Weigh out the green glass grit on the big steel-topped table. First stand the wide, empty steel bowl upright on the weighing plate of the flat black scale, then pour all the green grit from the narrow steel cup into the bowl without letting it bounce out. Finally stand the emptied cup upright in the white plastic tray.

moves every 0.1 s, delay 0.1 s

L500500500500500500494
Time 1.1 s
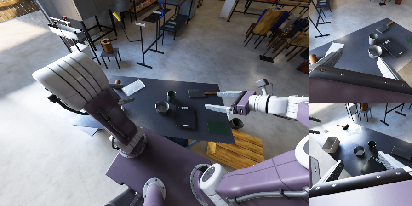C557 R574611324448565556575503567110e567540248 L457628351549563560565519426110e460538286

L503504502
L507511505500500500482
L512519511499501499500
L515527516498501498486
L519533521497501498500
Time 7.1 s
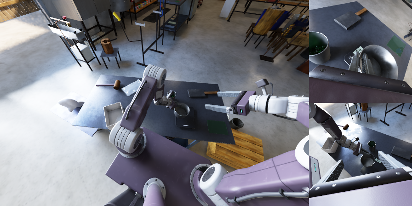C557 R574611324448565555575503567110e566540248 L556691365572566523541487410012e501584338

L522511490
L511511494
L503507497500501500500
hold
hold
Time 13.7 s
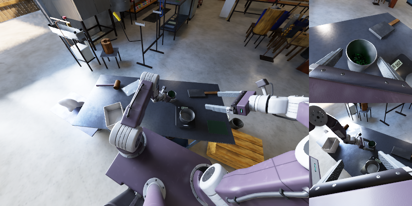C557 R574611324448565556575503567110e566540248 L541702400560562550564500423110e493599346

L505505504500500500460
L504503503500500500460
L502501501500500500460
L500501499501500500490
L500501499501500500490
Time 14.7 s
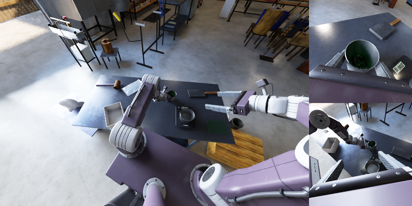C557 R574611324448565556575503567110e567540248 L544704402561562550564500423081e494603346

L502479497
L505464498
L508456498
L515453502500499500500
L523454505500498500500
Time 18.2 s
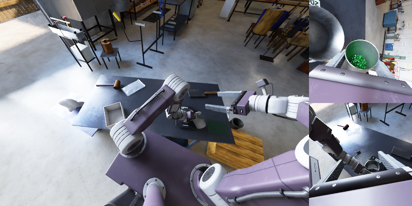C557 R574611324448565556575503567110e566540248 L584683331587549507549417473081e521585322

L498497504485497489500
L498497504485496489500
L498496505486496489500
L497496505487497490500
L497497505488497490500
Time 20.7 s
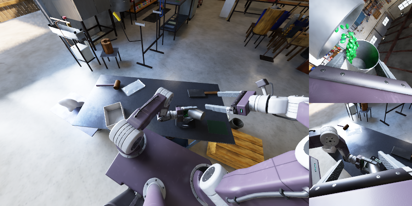C557 R574611324448565556575503567110e566540248 L580678341599491507489413549081e512620336

L497496502495498495500
L497496502495499495500
L497496502496499495500
L497497502497499496500
hold
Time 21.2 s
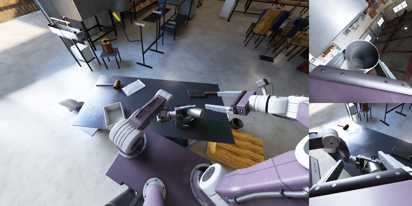C557 R574611324448565556575503567110e566540248 L579676343598484511480419556081e512624335

hold
hold
hold
L499499499
hold
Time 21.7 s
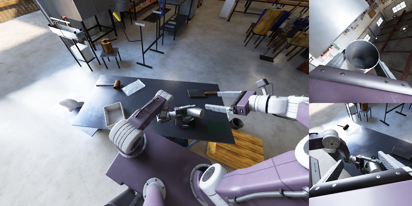C557 R574611324448565556575503567110e566540248 L578676343598483511479420556081e511624335

hold
hold
L500498499504500504500
L501497499508500508500
L500496499510500511500
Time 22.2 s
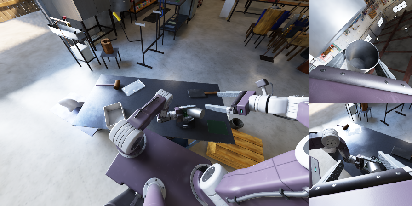C557 R574611324448565556575503567110e566540248 L579676343598486511482417553081e512623335

L499496499512500513500
L494496499513501514500
L487496499513502513500
L477496500513502513500
L468496500513503513500
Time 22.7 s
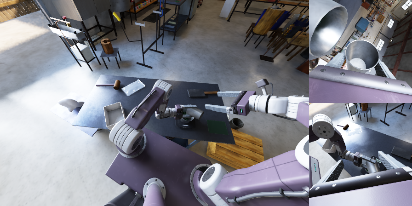C557 R574611324448565556575503567110e566540248 L575675343599508509504406533081e509607338

L458496500513504513500
L451496501512505512500
L447496501511505510500
L446497501511506510500
L445497501511506509500
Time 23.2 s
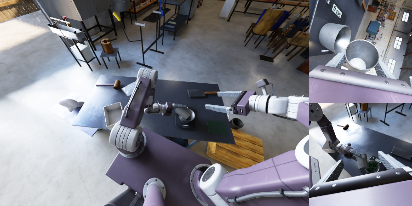C557 R574611324448565556575503567110e566540248 L551673343596528507527404509081e490592345

L445498501511505509500
L445499501511505509500
L445499501511506509500
L445499502510506509500
L445499502511505508500
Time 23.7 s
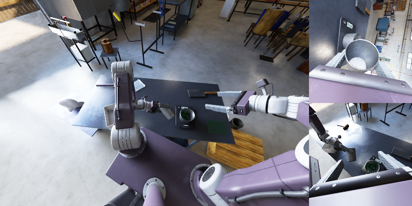C557 R574611324448565555575503567110e567540248 L523672345591542505542410486081e463581344

L444500502511505508500
L444500502511505508500
L445501502512505508500
L445501502512505508500
L445502502512505508500
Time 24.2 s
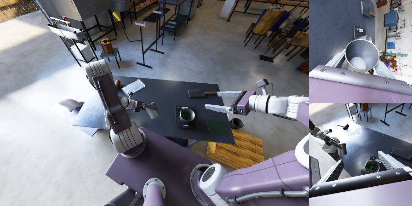C557 R574611324448565555575503567110e567540248 L494673346585553508552422464081e442574335

L445502502512506508500
L445502503512506507500
L444502503512505507500
L445502502513505507500
L445502503513505506500
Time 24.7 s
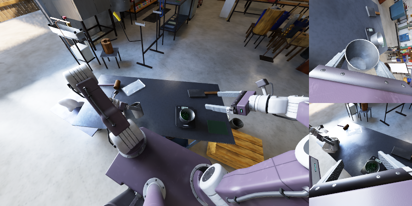C557 R574611324448565555575503567110e567540248 L464674348578561513556440443081e428573324

L445502503512505506500
L445502503513505506500
L446502503514505506500
L447502503515504506500
L452502503517504507500
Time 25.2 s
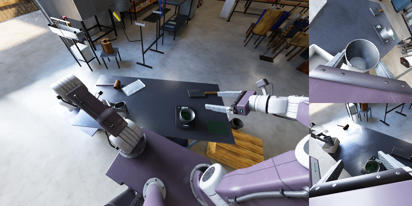C557 R574611324448565555575503567110e567540248 L436675350574564521555462425081e417578316

L458501503518503507500
L468501503517502506500
L478501503516502505500
L488501503514501505500
L494500502511500504500
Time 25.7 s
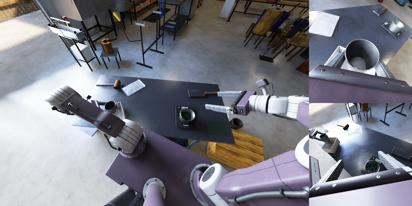C557 R574611324448565556575503567110e567540248 L418676352568563537553492415081e410585309

hold
hold
L501499500500500500500
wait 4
L502499500
hold
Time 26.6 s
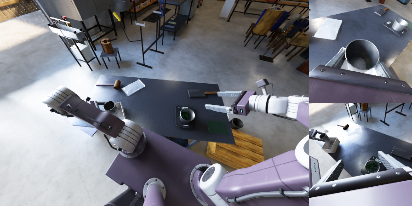C557 R574611324448565556575503567110e567540248 L417676353567562542553500415081e409585307

hold
hold
L501509499
L501520499
L501532500
L500539500
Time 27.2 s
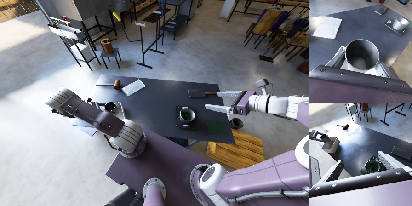C557 R574611324448565556575503567110e567540248 L417680353567561541553499415081e408589308

L501537499
L501531499
L501524499
L501518499
L501512499
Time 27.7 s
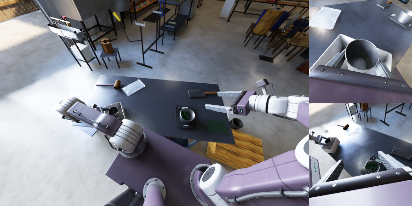C557 R574611324448565556575503567110e567540248 L418698353567561541553499415081e405604309

L501509500
L500507500
L500505500
L500502499
hold
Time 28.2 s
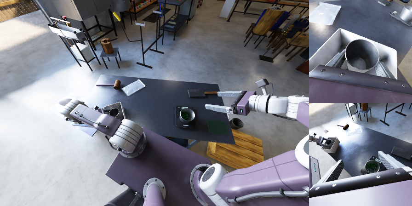C557 R574611324448565556575503567110e567540248 L418703353567561542553499415081e405609309

hold
L501500500500500500511
L501498499
L498492497
L493484494
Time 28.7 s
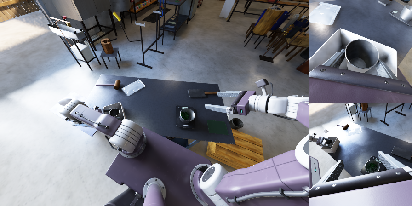C557 R574611324448565556575503567110e567540248 L417703353567562542553500415092e405609309

L488475491
L485467489
L482461487
L480458486
L480459486
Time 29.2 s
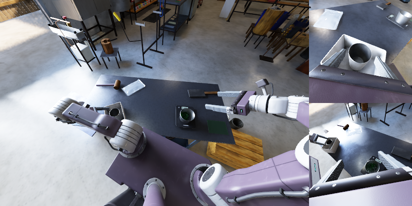C557 R574611324448565556575503567110e567540248 L409687348566562542553500415092e404599305

L482463488
L486470490
L490477493
L495487496
hold
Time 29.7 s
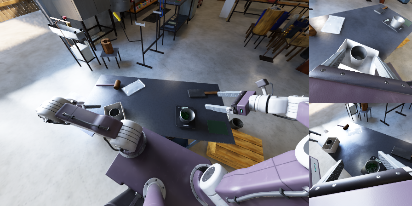C557 R574611324448565556575503567110e567540248 L401672343566562542553500415092e404591299

hold
hold
hold
hold
hold
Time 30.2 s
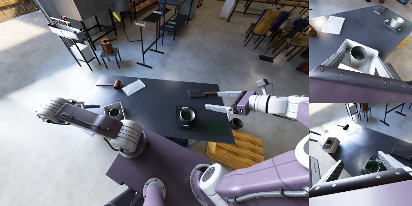C557 R574611324448565556575503567110e567540248 L401671342567562542553500415092e404591299

hold
hold
hold
hold
hold
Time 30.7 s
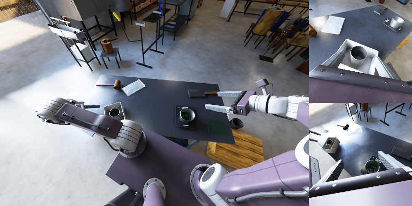C557 R574611324448565556575503567110e567540248 L401671342567562542553500415092e404591299

done
